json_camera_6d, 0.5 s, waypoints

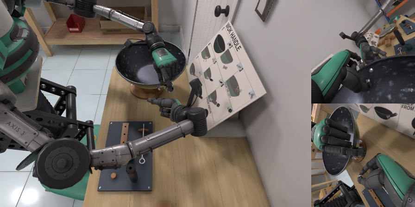R -12 -11 671, -89 -19 42, 44 -9 90, 0, tips 16 36 124, 16 56 126, 7 45 63, -10 43 56, -22 42 51. L 37 -70 698, 19 90 39, -32 -32 89, 44, tips 15 -9 124, 15 -92 125, 6 -45 63, -10 -43 56, -22 -42 51. Base. Camera 646, -1 -62 -78
{"right": {"position": [-0.012, -0.011, 0.671], "rotation": [0.134, -0.978, -0.160, 0.437, -0.086, 0.895], "gripper": 0.000, "thumb": [0.016, 0.036, 0.124], "index": [0.016, 0.056, 0.126], "middle": [0.007, 0.045, 0.063], "ring": [-0.010, 0.043, 0.056], "little": [-0.022, 0.042, 0.051]}, "left": {"position": [0.037, -0.070, 0.698], "rotation": [-0.929, 0.295, -0.223, -0.315, -0.316, 0.895], "gripper": 0.044, "thumb": [0.015, -0.009, 0.124], "index": [0.015, -0.092, 0.125], "middle": [0.006, -0.045, 0.063], "ring": [-0.010, -0.043, 0.056], "little": [-0.022, -0.042, 0.051]}, "base": [0.000, 0.000, 0.000]}

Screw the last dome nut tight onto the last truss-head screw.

{"right": {"position": [0.000, -0.015, 0.683], "rotation": [0.464, -0.882, -0.079, 0.288, 0.066, 0.955], "gripper": 0.000, "thumb": [0.017, 0.047, 0.121], "index": [0.018, 0.044, 0.122], "middle": [0.007, 0.045, 0.062], "ring": [-0.010, 0.044, 0.055], "little": [-0.021, 0.042, 0.051]}, "left": {"position": [0.038, -0.069, 0.697], "rotation": [-0.929, 0.294, -0.223, -0.314, -0.312, 0.897], "gripper": 0.029, "thumb": [0.016, -0.026, 0.123], "index": [0.016, -0.076, 0.126], "middle": [0.006, -0.044, 0.063], "ring": [-0.011, -0.043, 0.055], "little": [-0.021, -0.041, 0.051]}, "base": [0.000, 0.000, 0.000]}
